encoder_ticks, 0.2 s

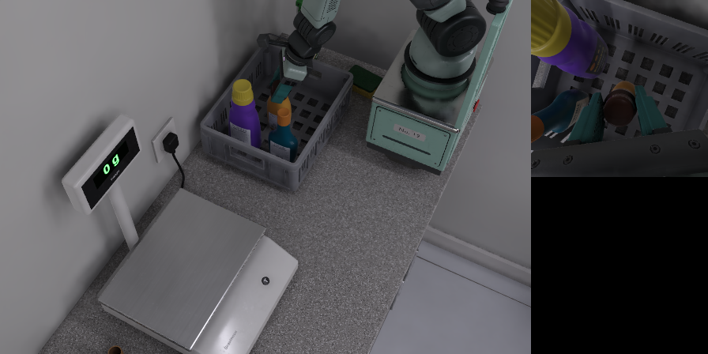R joints -45 32 -21 143 -38 -19 -143, 335 140 153, 32 19 -93, 51 -86 0, 41. Camera -171 1100 1334, 28 -50 -82, -88 -48 -1
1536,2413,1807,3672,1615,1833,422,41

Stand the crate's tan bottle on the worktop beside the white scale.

1584,2344,1860,3674,1586,1901,435,32
